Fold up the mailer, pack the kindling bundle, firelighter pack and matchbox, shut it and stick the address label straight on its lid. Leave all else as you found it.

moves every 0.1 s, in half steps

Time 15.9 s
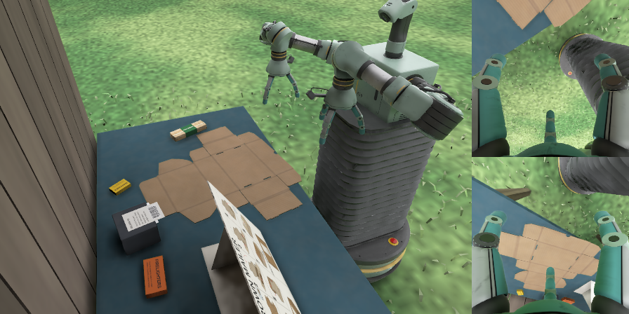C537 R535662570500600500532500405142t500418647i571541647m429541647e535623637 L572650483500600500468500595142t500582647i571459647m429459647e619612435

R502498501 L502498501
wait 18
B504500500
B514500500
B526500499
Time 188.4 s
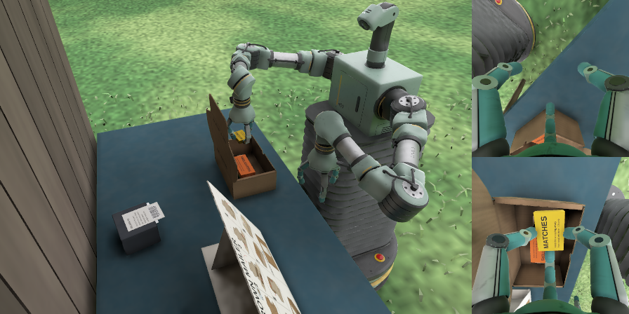C537 R498682519499600509599502486042t500468646i526516646m478511645e506628583 L559691460500600500498500400098t500557647i550471646m450471647e597652405

R508504374497514501500
R507502409
hold
R502498492
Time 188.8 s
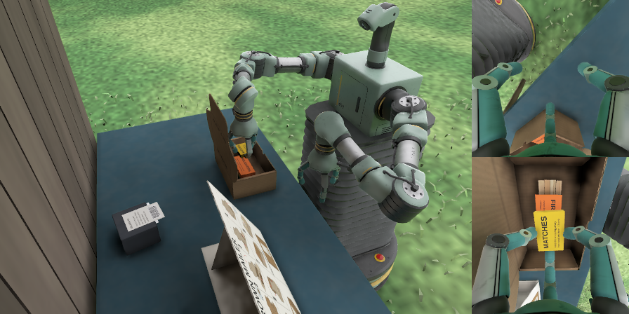C537 R499683501500600509598502480042t500468646i526516646m478511645e510628566 L559691460500600500498500400098t500557647i550471646m450471647e597652405

hold
R500498504500500500500
hold
hold
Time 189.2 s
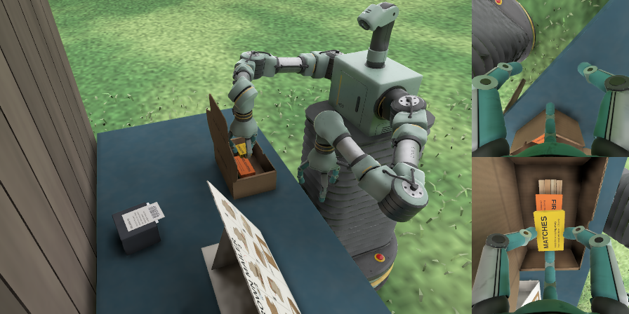C537 R499683501500600509598502480042t500468646i526516646m478511645e510628565 L559691461500600500498500400098t500557647i550471646m450471647e597652405

hold
hold
R502496505
R501498507 L499496506
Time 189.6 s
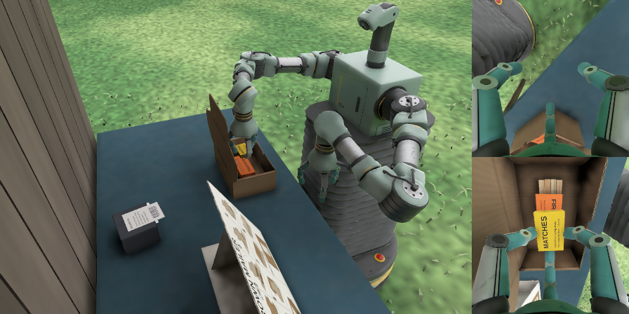C537 R499683501500600509598502480042t500468646i526516646m478511645e510628565 L559691460500600500498500400098t500557647i550471646m450471647e597652405

R501498507
R499498506
hold
hold
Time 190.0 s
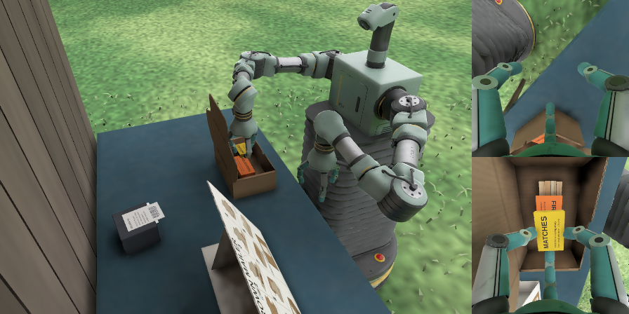C537 R499683502500600509598502480042t500468646i526516646m478511645e509628566 L559691461500600500498500400098t500557647i550471646m450471647e596652406

hold
R503536504
R503570504
R503580504e494564499
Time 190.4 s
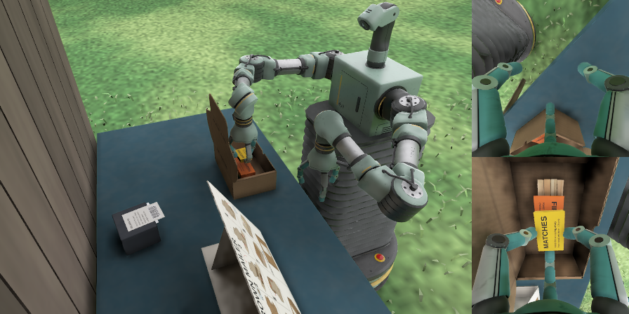C537 R499691502500600509598502480042t500468646i526516646m478511645e509632566 L559691461500600500498500400098t500557647i550471646m450471647e596652406

R501558503t500511497i490490496m501499500e496554498 L501498503
R501530503t500504499i497496499m501500500e499528497
Rt500499500i501500500m499500500e500514496
Rt500498500i502500500m498501500
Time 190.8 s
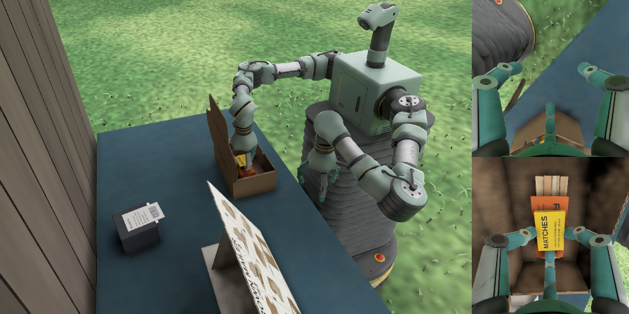C537 R499696502500600509598502480044t500467646i527517646m478511645e508638566 L559691461500600500498500400098t500557647i550471646m450471647e596652406

Rt500497500i503501500m497502500
Rt500496500i504501500m496503500
Rt500489500i510505500m487508501
Rt500492500i508504500m488508501
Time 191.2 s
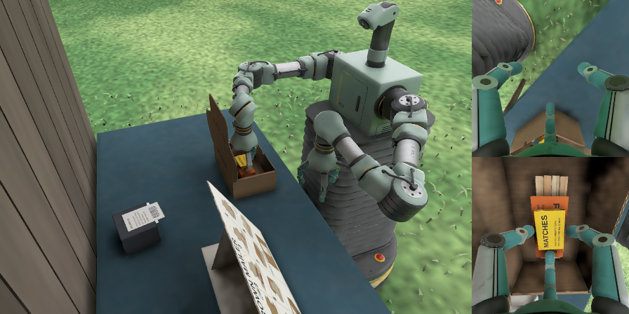C537 R499697502500600509598502480054t500462646i531519646m473514645e508639567 L559691461500600500498500400098t500557647i550471646m450471647e596652406

Rm490507501
Rm495504501
hold
Rm498501500
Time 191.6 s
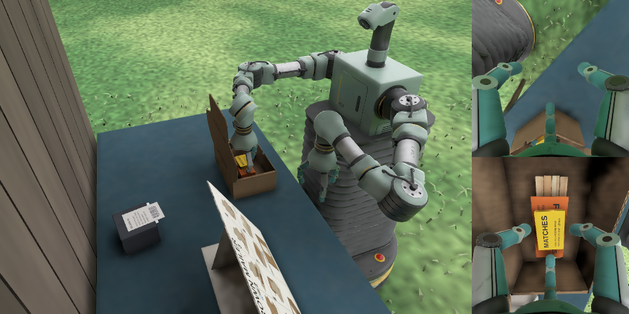C537 R499696502500600509598502480069t500457646i537522646m464521646e508639566 L559691461500600500498500400098t500557647i550471646m450471647e596652406

Rm498501500
hold
hold
R503454504 L501496503
R501412503 L495490502499506502500t500497500i497502500m503502500
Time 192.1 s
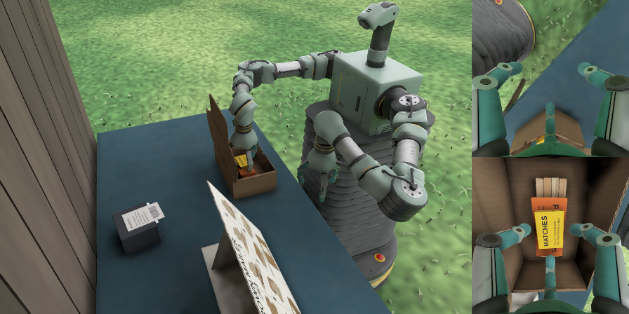C537 R499693502500600509598502480070t500457646i537522646m462522646e508638567 L559691461500600500498500400098t500557647i550471646m450471647e596652406

R498384504500494504500t500506499i492495499m508495499 L475468502498522508500t500493500i490506500m510506500
R497386507501488507500t500514498i482490496m518489496 L454444499498540514500t500498500i497502500m503502500
R493394510501482507500t500501500i499499500m501499500 L437428497496552518500t500498500i498501500m502501500
R492400512500480509500t500510499i489494498m511494498 L430420498496558518500t500498500i494503500m506504500
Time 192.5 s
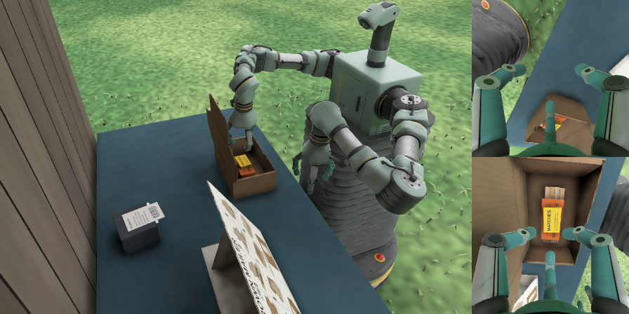C537 R498673503495599509599506487051t500464645i528516645m472516645e510622567 L550681460491600500473497404088t500553647i545474647m456474647e594646406

R492404512500480509500t500498501i505503502m496503502 L427418497495560520500t500486499i480512497m520512497
R492404512502480510500t500502501i500500501m500500501 L427416497497560521500t500496500i496502500m504502500
R491404509502482510500t500500501i500500501m501500501 L427418495497560521500t500496500i496502500m503502500
R493402510502482510500t500507499i491494498m509495498 L427418495497560521500t500499500i505497501m494497501
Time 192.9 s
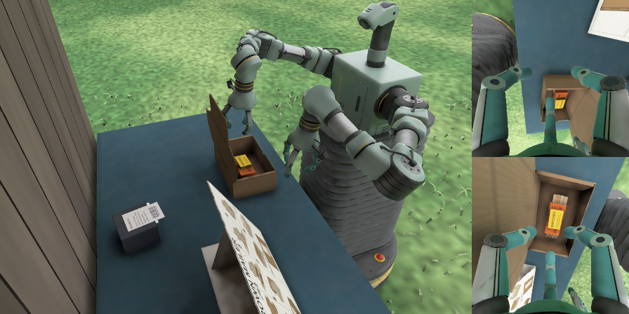C537 R496656504488599509599512500049t500466646i527516646m473516646e514609568 L536667459480598503440490421069t500546647i536479646m464479646e591636408

R491404509500480509500t500501500i499499500m502499500 L427418497497562521500t500498500
R490406511500480509500t500511497i488493496m512493496 L427418497497562521500t500496500i500500501m501500500
R489410510500480509500t500501501i501501502m499501502 L425422496497560521500i495503500m505503500
R485416508502482510500t500505499i494497499m506497499 L423428495497560521500t500490498i486508497m515508497
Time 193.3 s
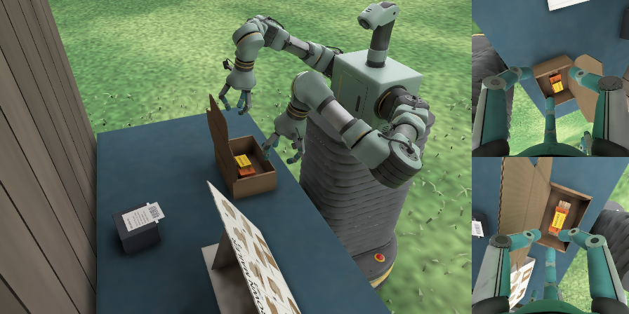C537 R493639505482598508598517512033t500473645i521512645m480512645e520597568 L522653458471595512416480449065t500542646i535480647m465480646e588628410

R478426505502482510500t500512496i485491493m515491493 L418438491499560522500t500498500i497502500m502501500
R473440501500482509500t500503501i500500501m500500501 L415450489501562521500t500488497i487508496m513507496
R462458496500484509500t500499502 L407468485506562520500t500499501i503498501m497498501
R453474491500484509500t500500501i499500501m501499501 L403482486507562519500t500496500i494504499m506504499
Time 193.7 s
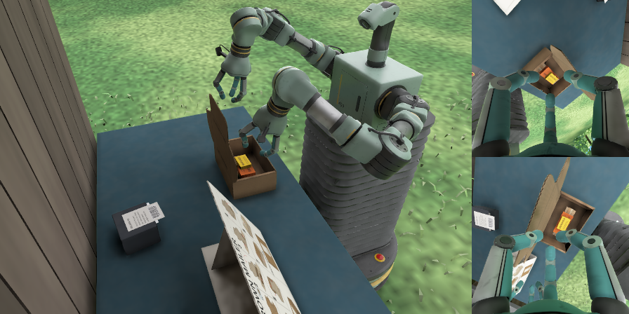C537 R487629505476597506595522523027t500477646i518511645m482511645e525591566 L505644456467591526406470483047t500534645i526485645m474485645e582624414

R444490487499486506500t500500501i503501502m497501502 L399496484509560518500t500488498i484509495m516509495
R445498485499486506500t500506498i493496497m507496497 L401504485510558516500t500499500i499501500m501501500
R460502490t500499501i503502502m496502502 L427518501511550514500t500501501i503498502m497498502
L457530522510542511500t500503502
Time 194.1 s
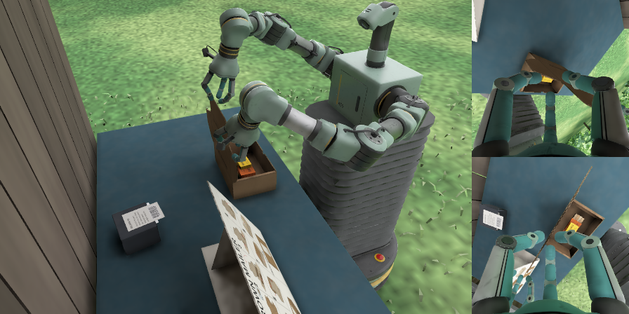C537 R478629502473596504592525530021t500480645i516509645m484509645e526592560 L489647455472585543408463514041t500531646i523487645m477486645e571624423

L480538537509536509500
Rt500499501 L489536541508532506500
R505496504499500502500 L495526531505522504500
L497512516
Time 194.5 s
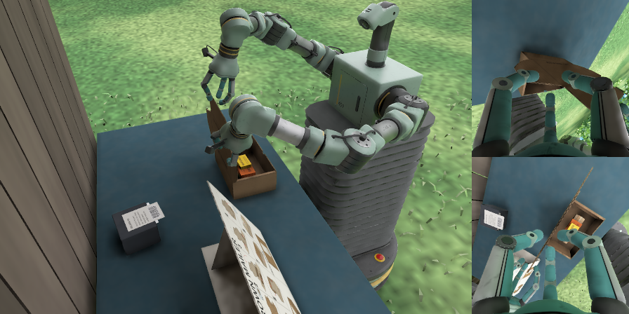C537 R478629502472596504592526530027t500478647i518511646m481511646e526593560 L487653461477582552413458528044t500530646i526485646m474485646e567629426

Ri501500500
hold
R503498504
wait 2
R503510504t500503499i498499499m503499499
